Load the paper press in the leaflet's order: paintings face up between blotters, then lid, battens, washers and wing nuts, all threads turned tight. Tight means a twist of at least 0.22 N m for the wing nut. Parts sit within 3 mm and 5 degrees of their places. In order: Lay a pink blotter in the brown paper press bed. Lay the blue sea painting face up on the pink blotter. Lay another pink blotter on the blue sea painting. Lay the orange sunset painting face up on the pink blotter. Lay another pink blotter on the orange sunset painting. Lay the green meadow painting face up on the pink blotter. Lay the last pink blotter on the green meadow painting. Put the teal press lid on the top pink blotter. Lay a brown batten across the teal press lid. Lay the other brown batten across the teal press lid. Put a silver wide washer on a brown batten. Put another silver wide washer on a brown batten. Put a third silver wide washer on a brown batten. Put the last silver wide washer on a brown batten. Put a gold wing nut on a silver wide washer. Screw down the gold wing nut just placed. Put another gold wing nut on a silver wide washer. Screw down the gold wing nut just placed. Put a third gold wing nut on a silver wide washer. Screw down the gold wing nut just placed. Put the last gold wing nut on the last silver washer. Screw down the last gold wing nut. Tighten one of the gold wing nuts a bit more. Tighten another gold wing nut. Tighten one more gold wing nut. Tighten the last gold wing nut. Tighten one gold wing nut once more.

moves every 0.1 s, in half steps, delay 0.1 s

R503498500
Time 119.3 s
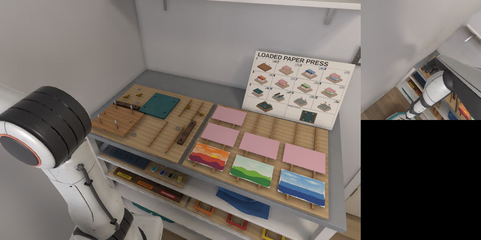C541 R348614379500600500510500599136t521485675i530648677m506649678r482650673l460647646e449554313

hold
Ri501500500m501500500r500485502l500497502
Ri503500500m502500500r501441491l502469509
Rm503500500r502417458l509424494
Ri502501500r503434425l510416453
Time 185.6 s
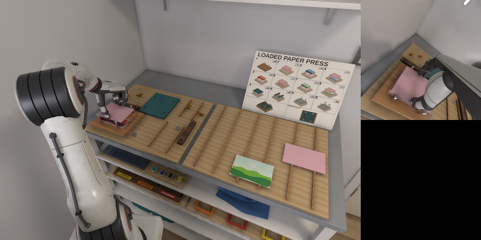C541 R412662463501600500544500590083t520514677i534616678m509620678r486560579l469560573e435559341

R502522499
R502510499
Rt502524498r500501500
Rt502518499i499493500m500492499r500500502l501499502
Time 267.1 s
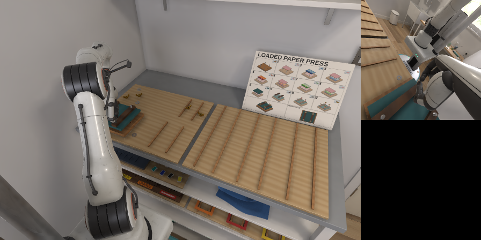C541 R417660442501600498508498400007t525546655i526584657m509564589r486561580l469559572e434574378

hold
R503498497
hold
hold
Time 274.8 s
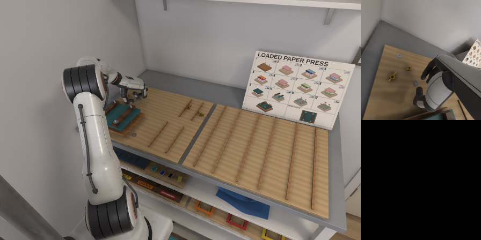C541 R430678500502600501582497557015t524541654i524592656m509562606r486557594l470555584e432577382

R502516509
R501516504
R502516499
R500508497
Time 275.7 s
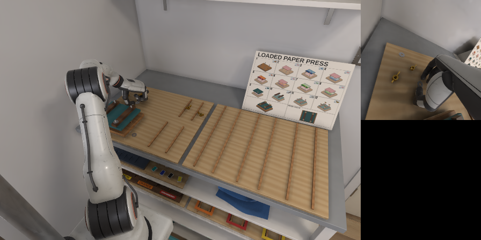C541 R430683502502600501582497557013t524543654i524592656m509562606r486557594l470555584e431581385

Ri500495500
Ri500495500
Rt500501500
Rt500502500i500495500
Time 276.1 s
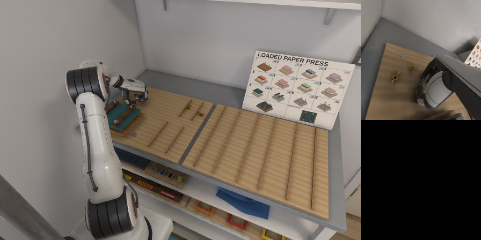C541 R430683502502600501582497557006t524547654i525586656m509562605r486557594l470555584e431581385

Rt500503500i500495500
Rt500499500i500499500
Rt500502498i500498498m500500498r500500499l500500499
Rt501504497i501496497m500499495r500500496l501500496
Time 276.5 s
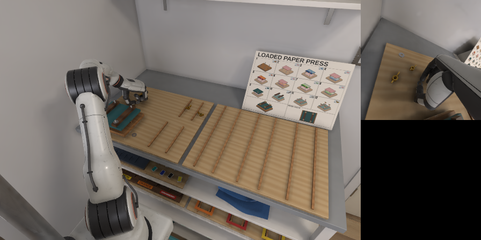C541 R430683502502600501582497557005t524547655i525585657m509562605r486557594l470555584e431581385

Rl501501496
Rt501505498i501495498m500500495r500500496l501501496
Rm500500495r500500496l501501496
Rm500500496r500500496
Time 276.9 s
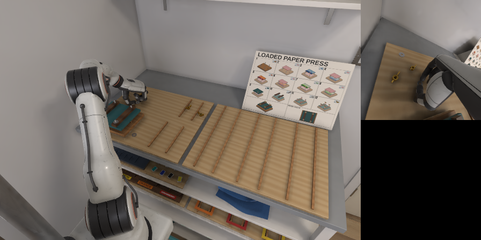C541 R430683502502600501582497557005t525547654i525585656m509561599r486557589l470556579e431581385

Rm500500496r500501496l500501497
Rt500505498m500500496r499501496l500501497
Rm500500496r499501496l500501497
R500492497m500501496r499501497l500501497
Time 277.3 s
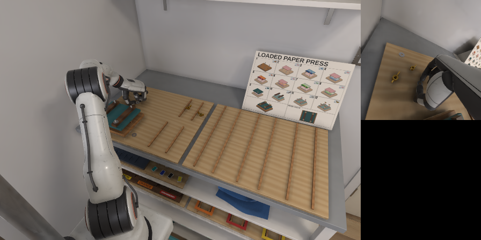C541 R430683502502600501582497557005t525547654i525585656m509561593r486558583l470558575e431581385

R500484497
R500468494m500502498r500502498l500501498
R501454486
R501440462
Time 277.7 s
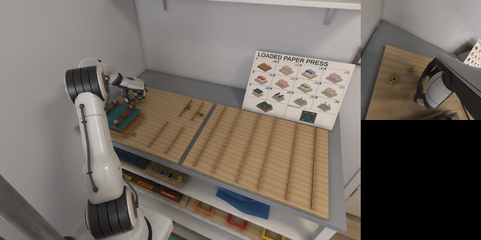C541 R430678501502600501582497557006t525547654i525585656m509563590r486559580l469559572e431579384

R502432435t499505499r500502499
R500434415
R501442404
R502456405
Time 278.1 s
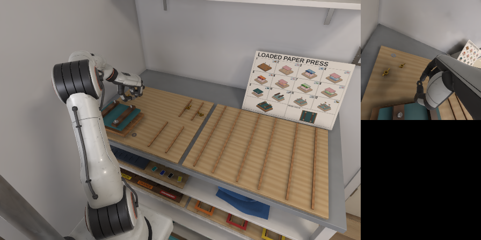C541 R430665487502600502582497557005t524548655i525585656m509564589r486561579l469559572e434569371

R500468415
R500490439
R502508463
R503510482
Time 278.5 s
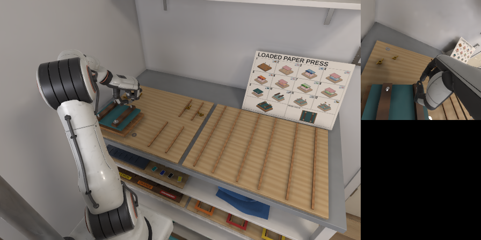C541 R430660471502600503582497557005t524548655i525584656m509564589r486561579l469559572e437560355

hold
hold
R502500499
hold
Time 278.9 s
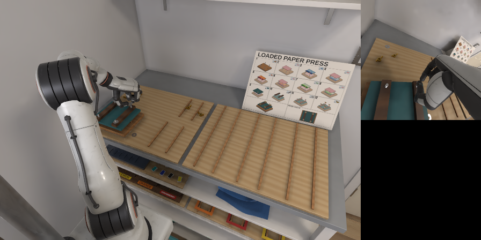C541 R430661470502600502582497557005t524548655i525584656m509564589r486561579l469559572e437560354

hold
hold
Rt501505497i501495498
hold
hold
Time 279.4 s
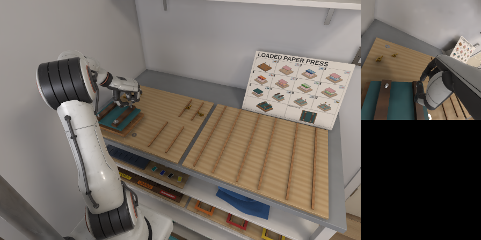C541 R430661470502600501582497557005t524548654i526585656m509564589r486561579l469559572e437560355

R500500497t501508497i501492497l500500501
R502504496t501509497i501491496
R505506496
R503506497500502500500l501500500
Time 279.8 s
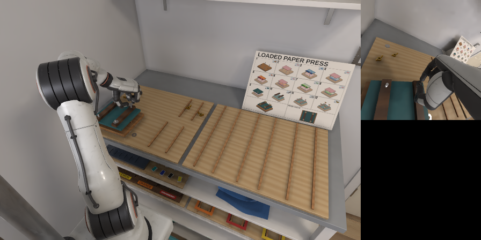C541 R430662470502600501582497557005t524548655i525584657m509564589r486561579l468559572e437560355

R502504499
R500502497
R500502497
R502502499
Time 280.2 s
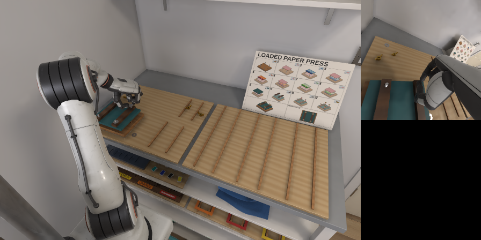C541 R430663470502600501582498556005t524548655i525584657m509564589r486561579l469559572e437560355

R502504499
R502506499
R500508497
R500508497
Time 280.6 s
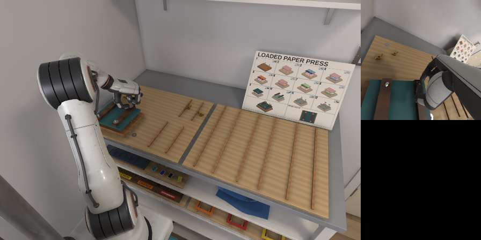C541 R430665470502600501582498556005t524548655i525584657m509564589r486561579l469559572e437561356

R500506497
R502502499
hold
hold
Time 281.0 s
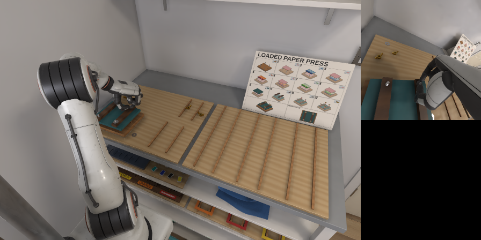C541 R430666470502600501582498557005t524548655i525584657m509564589r486561579l469559572e437561356

Rt501505498i501495498
Rt500500501i500499500
Rt500499500i500501500
Rt500498500i500502500
Rt500497500i499503500
hold
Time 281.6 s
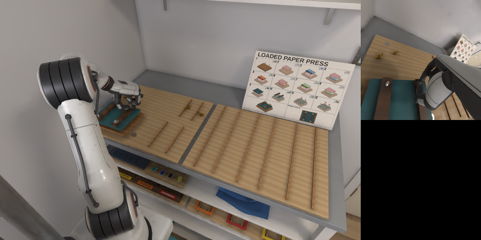C541 R430666470502600501582497557007t524546655i525586656m509564589r486561579l469559572e437561356

Rt500498500i499503500
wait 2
Rt500499500
hold
Ri500500501
hold
R502492493t500496500i499506501m500499505r500499502l500499502
R504480486500498500500t500497500i499507500m500499508r500496508l501497508
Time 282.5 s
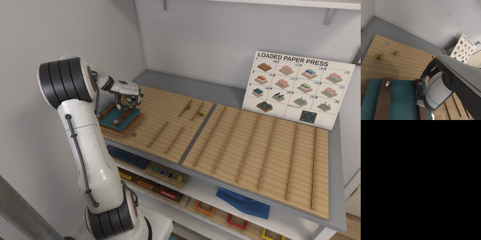C541 R430666470502600501582497557011t524544655i525588657m509564590r486561579l469559572e437561356

R508478469500494500500t501498500i500504500m500500508r500498505l501498505
R514488440500490500500i500500499m500500509r500496506l502497505
R518500418500486500500i500498500m500499507r500497505l501498504
R520508408500484500500m500499505
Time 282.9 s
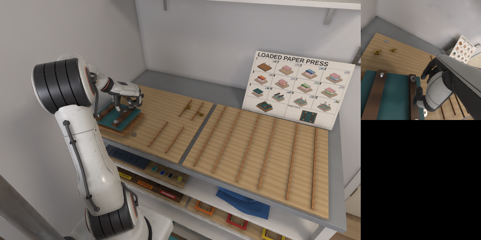C541 R433663461502600501579497561016t524541655i524594657m509562601r486556588l470555580e439558349

R521516405498482501500i500499500r500500503l500500502
R521522405498480501500m500500502r500501502l500500502
R518530420498476501500r500501502l500501502
R511542440498472501500r500501502
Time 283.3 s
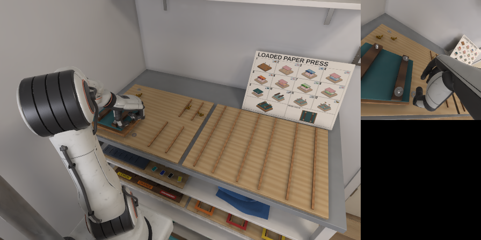C541 R437667441502600502569497572015t524541655i524593657m509561605r486556592l470555583e446554328

R507544462497476500500
R503536482499488498500l501500501
R502522496
R502510499
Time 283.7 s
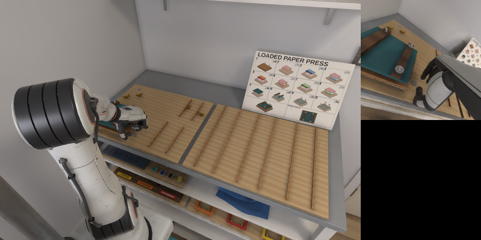C541 R438676434502600502558497581015t524541655i524593657m509561606r486557593l470555585e449554321

hold
hold
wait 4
R498504510
R495512518
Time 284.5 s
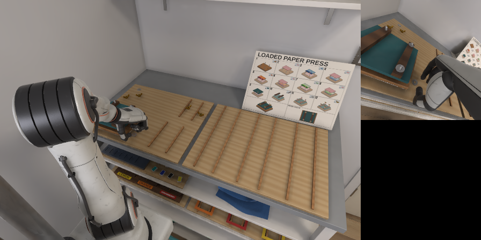C541 R438677434502600502558498581015t524541655i524593657m509561606r486557593l470555585e448554322

R495518518
R496518511501498502500
R500516506
R501516502
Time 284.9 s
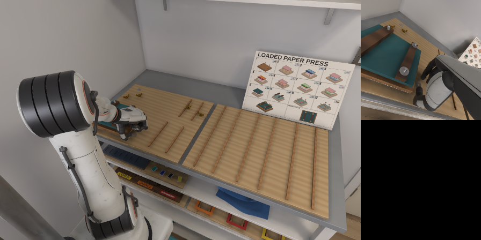C541 R436680437502600501558498582015t524541655i524593657m509561606r486557593l470555585e446554328

R502510499
R500502497500500500500
hold
hold
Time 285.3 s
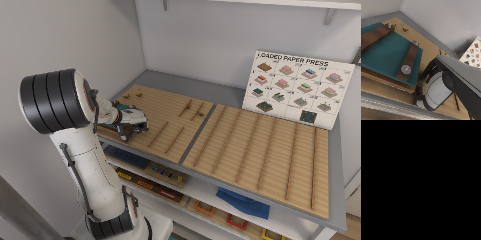C541 R436683438501600502558498582015t524541655i524593657m509561606r486557593l470555585e446554330

Rt500502500i500497500
Rt500505500i501495500
Ri501495500
Ri501495500
Rt500502500i500495500
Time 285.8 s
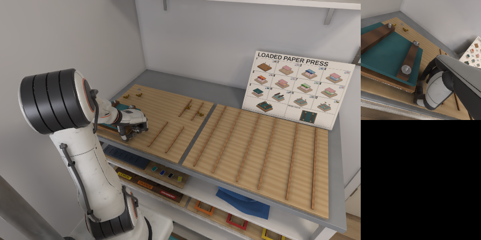C541 R436682438501600502558498582009t525545655i525588657m509562606r486557593l470555585e446554330

Rt500502500i500495500
Rt500503500i501495500
Rt500499500i500499500
R502500499t500501498i500497498m500500498r499500499l500500499
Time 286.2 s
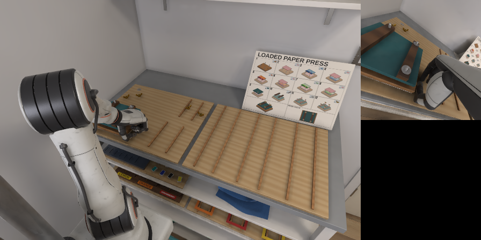C541 R436682438501600502558498582005t525547655i525584657m509562606r486557593l470555585e446554330

Rt500504497i500495497m500499495r500500496l500500496
Rl501500496
Rt500506498i501495498m500500495r500500496l501501496
Rm500500495r500500496l501501496
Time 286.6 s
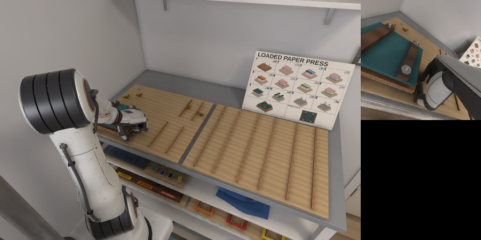C541 R436683438501600502558498582005t524546654i525583657m509561601r486557590l470555581e446554330

Rm500500495r500500496
Rt501506498m500500496r500501496l500501497
R502498499m500500496r499501496l500501497
R502494499m500500496r499501496l500501497
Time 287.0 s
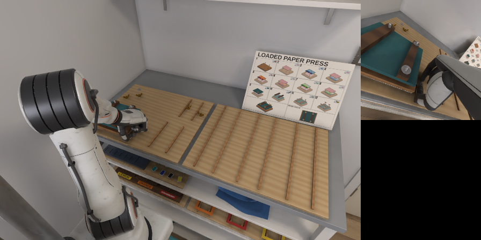C541 R436682438501600502558498582005t524546655i526583657m509561595r487557585l470557577e446554330

R502486499
R502470499m500502498r500502498l500501498
R500456500
R493434504m500502498r500502498l500501498
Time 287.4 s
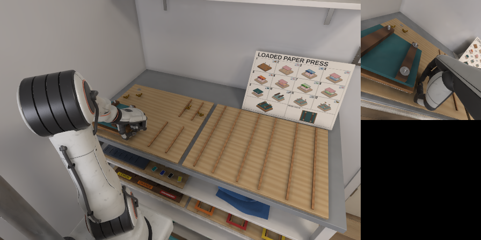C541 R436679438501600502558498582005t525546655i525584657m509562591r486558581l469558574e447554327

R481420506500498500500
R462418514500494500500r499502499
R440430523498492501500
R418458531497490500500
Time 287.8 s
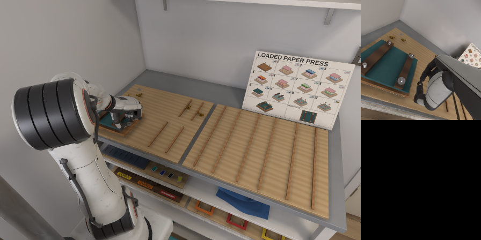C541 R432663439501600503556497583006t525546655i525584657m509564589r486560579l469559572e449554321

R407488536499490498500
R404506539500488500500
R404510539500488503500
R414510532500490503500
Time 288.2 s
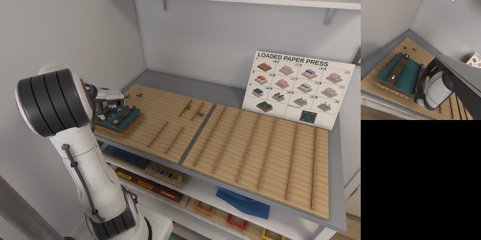C541 R412659447503600502550497587006t525546655i525584657m509564589r485561580l469559572e444554331

R424508529501490502500
R446506520503492503500
R465504515
R485502508
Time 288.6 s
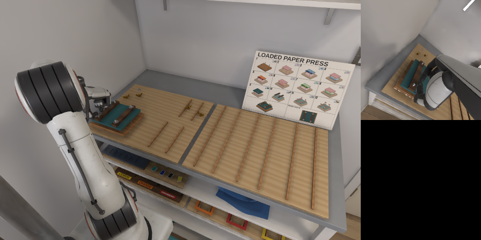C541 R396661453502600501544498590006t525546655i525584657m509564589r485561580l469559572e437556341

R496500501501498502500
hold
R503498497
hold
